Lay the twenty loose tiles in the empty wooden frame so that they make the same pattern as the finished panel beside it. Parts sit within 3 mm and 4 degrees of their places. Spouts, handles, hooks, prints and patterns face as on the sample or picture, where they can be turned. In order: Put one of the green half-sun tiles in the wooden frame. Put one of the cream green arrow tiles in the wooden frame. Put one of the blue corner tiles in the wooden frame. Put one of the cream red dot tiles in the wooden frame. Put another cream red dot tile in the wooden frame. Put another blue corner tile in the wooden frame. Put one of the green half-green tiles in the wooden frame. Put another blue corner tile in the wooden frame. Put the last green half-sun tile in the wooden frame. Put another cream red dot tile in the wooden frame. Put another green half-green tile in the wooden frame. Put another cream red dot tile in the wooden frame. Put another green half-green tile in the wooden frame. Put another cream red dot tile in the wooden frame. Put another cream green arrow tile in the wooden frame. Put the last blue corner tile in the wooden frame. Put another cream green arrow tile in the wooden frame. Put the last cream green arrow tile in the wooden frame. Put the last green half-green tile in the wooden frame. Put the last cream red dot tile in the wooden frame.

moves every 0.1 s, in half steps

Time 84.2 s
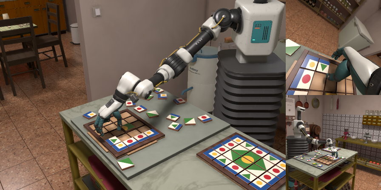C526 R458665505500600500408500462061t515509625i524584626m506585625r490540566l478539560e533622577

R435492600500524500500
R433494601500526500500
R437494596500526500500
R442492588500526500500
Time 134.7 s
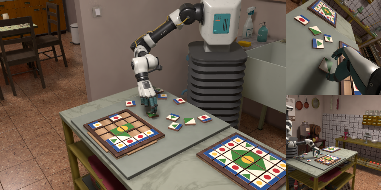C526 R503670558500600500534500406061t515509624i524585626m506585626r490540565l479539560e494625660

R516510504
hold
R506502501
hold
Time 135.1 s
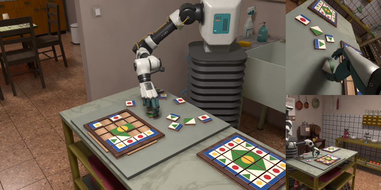C526 R506673559500600500532500405061t515509624i524585626m506585626r490540565l479539560e496628661

R502498500
hold
hold
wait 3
R500498498
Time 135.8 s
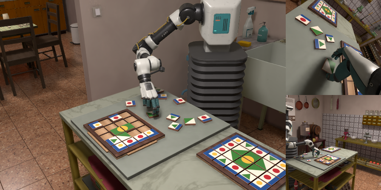C526 R506673559500600500532500405061t515509624i524585626m506585626r490540565l479539560e496628661

hold
R502498498
hold
hold
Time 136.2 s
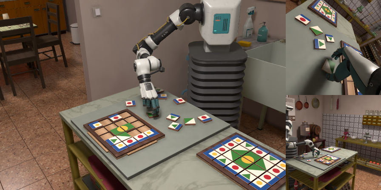C526 R506673558500600500532500405061t515509624i524585626m506585626r490540565l479539560e496628661

hold
R502504498
R502512498
R502518498
R502518500
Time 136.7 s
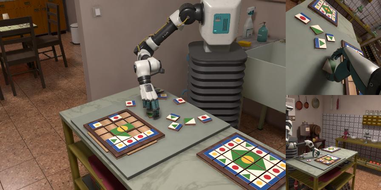C526 R506675558500600500532500405061t515509624i524585626m506585626r490540565l479539560e498630660

R502514500
R502508500
R502502500
R502500500
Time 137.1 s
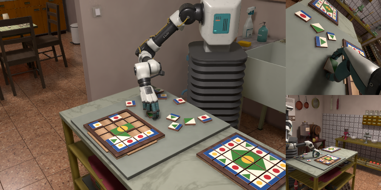C526 R506678558500600500532500405061t515509624i524585626m506585626r490540565l479539560e500632660

hold
hold
Rt500506500i500495500m500495500
Ri500490500
Rt500505500i500495500m500495500
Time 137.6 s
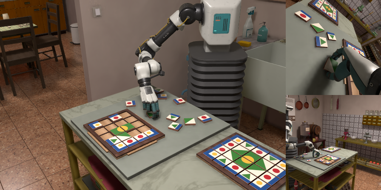C526 R506678558500600500532500405053t515513624i524579626m506582626r490540565l479539560e500632660

Rt500504500i500495500m500495500
Rt500499500i500499500m500495500
Rt500499500m500498500
Rt501505500i500497500l500500499
Rt501510499i499495499m500497499r500501498l500500497
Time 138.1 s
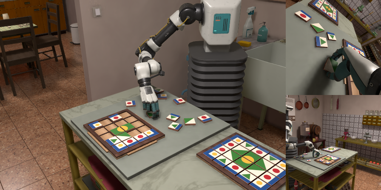C526 R506678558500600500532500405048t515514624i524577626m506578626r490540565l479539559e500632660

R502496500t501512499i499494499m500495499r500500497l501500497
R502482500i499493499r500500497
R502466498500502500500t501511499i499492499m500494499r500500497l501501498
R499456494500510500500r500500497l500500498
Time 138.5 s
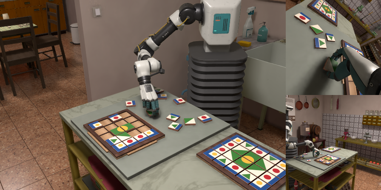C526 R506675558500600500531500405046t515515624i524577625m506577625r490540562l479540556e498630660

R495458487500522500500r500500497l500500498
R491462475500532500500t500512498r500500497l500500498
R486470464500536500500
R481476454500538500500i500493499r500501498l500501498
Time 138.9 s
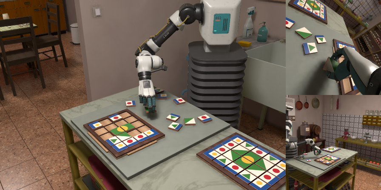C526 R503668553500600500509500400046t515515624i523576625m506577625r490540558l479540553e499632657

R476482445500540500500
R472488441500542502500
R472494439500542502500r499501499l500501499
R472496439500540502500
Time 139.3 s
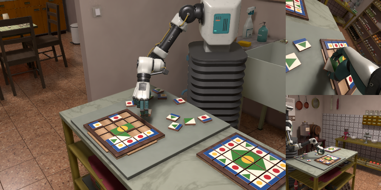C526 R497666541501600500481500402046t514515624i524576625m506577625r490541557l478541552e511641642

R470496438500540502500
R470496438500540502500t501512499r500501499
R470498438500540502500
R474498443500540502500
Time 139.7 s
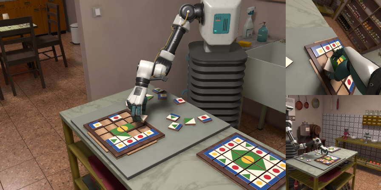C526 R491666528501600500454501411046t514515624i524576625m506577625r490542556l478542551e522643625

R476498447500540502500
R479500453500540502500
R480504460500540502500
R485510468500538502500
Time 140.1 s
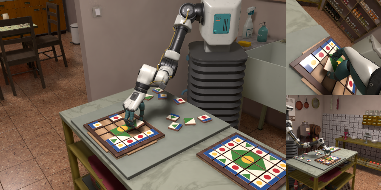C526 R486667519501600501432501427046t514515624i524576625m506577625r490542556l478542551e530638611

R488516477500532502500
R492516483500526502500
R493514489500520502500
R497508494498512502500
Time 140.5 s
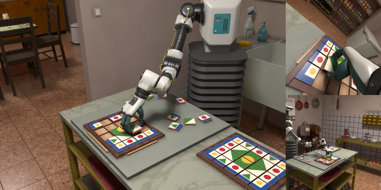C526 R484671515500600501421500439046t514515624i524576625m506577625r490542556l478542551e534635604

R500506498500506500500
hold
R502498500500502500500
hold
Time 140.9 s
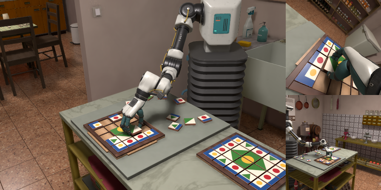C526 R484672515500600501419501441046t514515624i524576625m506577625r490542556l478542551e534634603

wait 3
Rt502512498r500501499
R502494504
hold
hold
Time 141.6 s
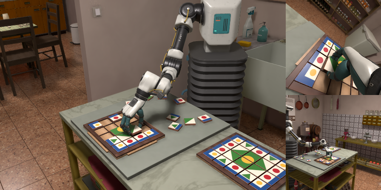C526 R484672515500600500419500442046t515515624i524576625m506577625r490543556l478542551e534634603

hold
R502498500
R502500500498504500500
R502502500
R502502502
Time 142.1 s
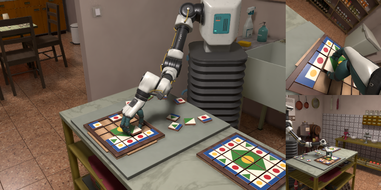C526 R484672515500600500418500443046t515515624i524576625m506577625r490543556l478542551e534634603

R502500502
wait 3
Rt500506500i499496500m500498500
Rt501500500i500499500m500499500
Rt500498500i500502500m500502500
Rt500496500i500504500m500504500
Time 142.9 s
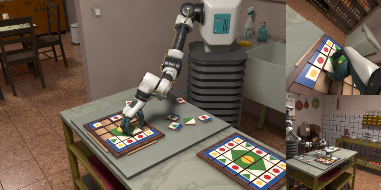C526 R484673515500600500418500443049t515513624i524577626m506577626r490543556l478542551e534634603

Rt500494500i500508500m500508500r500499502l500499501
Rt500496500i500506500r500497503l500499504
Rm500503500r500498506l500499503
Rr500499504l501499505
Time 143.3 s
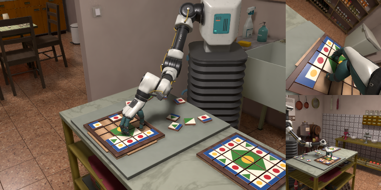C526 R484673515500600500418500443061t515509624i524584626m506585626r490540559l478540554e534634603

R502488502t500501500
R502474502r500500502l501499504
R505462507500494502500r500500502
R513460511500484502500r500500502
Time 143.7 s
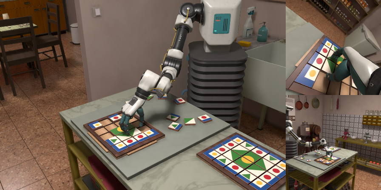C526 R484669515500600500419500442060t515509624i524584626m506585626r490540563l479539559e534634604

R525468525500476500500r500500502l500500501
R536482536500468500500r500500502
R549492550500464500500r500500502
R558496559502462500500
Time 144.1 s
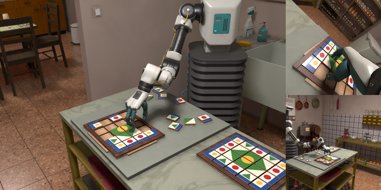C526 R490666521499600499432499427060t515509624i524584626m506585626r490540565l479539560e532641613

R565494565502462498500
R571496572500462498500
R574496576500462498500
R576496577500462500500
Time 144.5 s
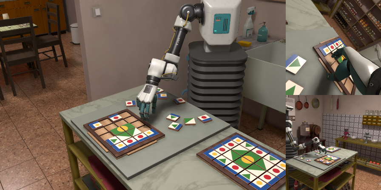C526 R504665535500600500453500412060t515509624i524584626m506585626r490540566l479539560e531648629

R576494575500462500500
R576496575502462498500
R576496575502462498500
R574496574500462498500
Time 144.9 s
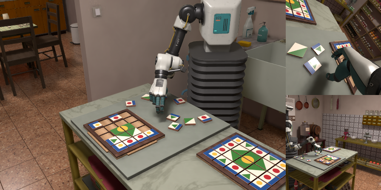C526 R518665550499600500478500402060t515509624i524584626m506585626r490540566l479539560e532653644

R573498570500462498500
R567498566500462498500
R558498555502464498500
R544496541502470498500
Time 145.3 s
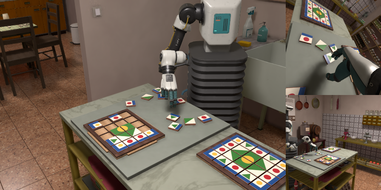C526 R531665563499600499504499400060t515509624i524584626m506585626r490540566l479539560e532654657

R529498527502478498500
R515498512
R506498503500498500500
hold
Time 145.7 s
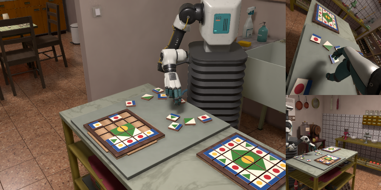C526 R535664567500600500514500401060t515509624i524584626m506585626r490540566l479539560e531653660

R502498498500500500500
hold
hold
hold
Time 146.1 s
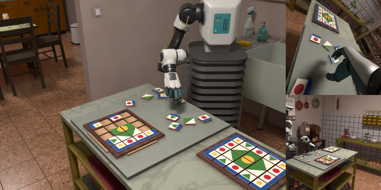C526 R535665567500600500514500401060t515509624i524584626m506585626r490540566l479539560e531653660

hold
R502498498
R502500496
hold
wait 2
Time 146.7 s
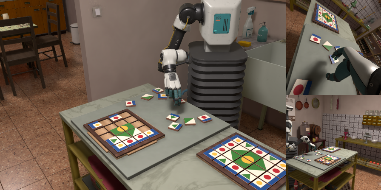C526 R535665566500600500514500401060t515509624i524584626m506585626r490540566l479539560e531653660

R504492500
R504480500e496482502
R502462498e498464502
R502446498e496448502
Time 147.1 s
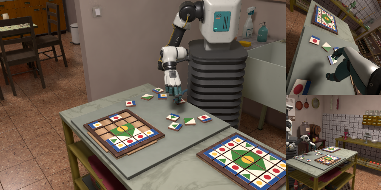C526 R535660566500600500514500401060t515509624i524584626m506585626r490540566l479539560e531651659

R502442500e494446501
R504446500e496450502
R502452500e498452504
R502460498e499454506
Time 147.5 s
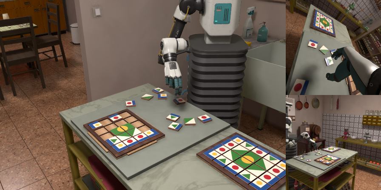C526 R535649566500600500514500401060t515509624i524584626m506585626r490540566l479539560e532641659

R502470498e503456510
hold
R504494500
hold
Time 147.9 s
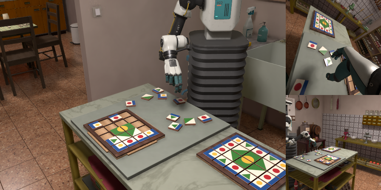C526 R535647566500600500514500401060t515509624i524584626m506585626r490540566l479539560e533635660

hold
hold
hold
B500500495
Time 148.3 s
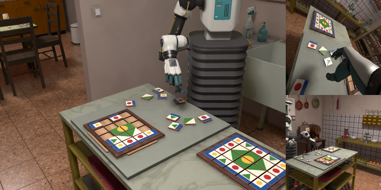C526 R535647566500600500514500401060t515509624i524584626m506585626r490540566l479539560e533636660

B500500481
B501501464
B501501456
B501501459
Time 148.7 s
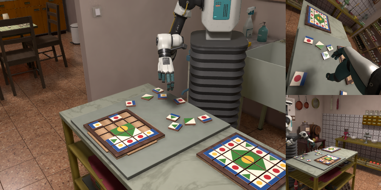C526 R526647574500600500503500400060t515509624i524584626m506585626r490540566l479539560e534636666

B500500473
hold
hold
hold
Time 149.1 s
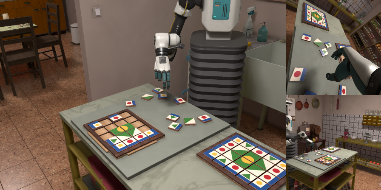C526 R523647577500600500500500400060t515509624i524584626m506585626r490540566l479539560e534636670

R502498498
hold
hold
R515510510500494500500
R530526519500486500500
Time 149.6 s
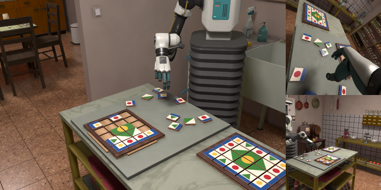C526 R524647577500600500501500400060t515509624i524584626m506585626r490540566l479539560e535636670

R549544531500478500500
R558558541500476500500
R560568543500474500500
R554572538500474500500
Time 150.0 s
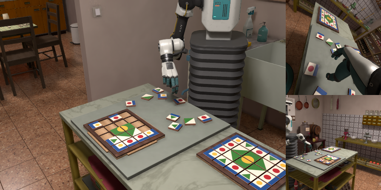C526 R534659585500600500517500401060t515509624i524584626m506585626r490540566l479539560e547637680

R545564529500476500500
R534552524500478500500
R524538517500482500500
R519528512500486500500
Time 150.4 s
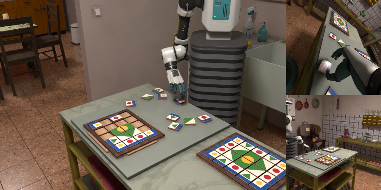C526 R541669590500600500531500405060t515509624i524584626m506585626r490540566l479539560e555637686

R513518505500492500500
R510508503500496500500
hold
hold
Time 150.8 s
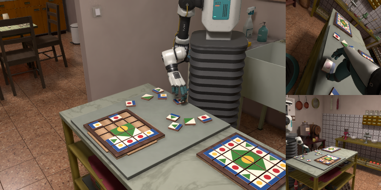C526 R543673591500600500536500407060t515509624i524584626m506585626r490540566l479539560e556637687

R502498498
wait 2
R500504498
R500512500
R500518500
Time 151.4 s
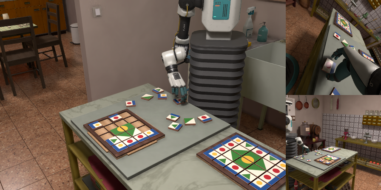C526 R543675591500600500536500407060t515509624i524584626m506585626r490540566l479539560e556637687

R500520500
R500516498
R502510498
R502504498
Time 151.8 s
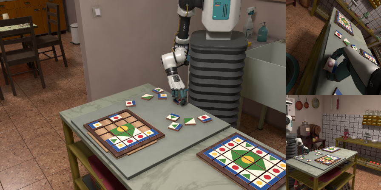C526 R543678591500600500536500407060t515509624i524584626m506585626r490540566l479539560e557637688

R502500498
hold
hold
Rt500505500i500490500m500495500
hold
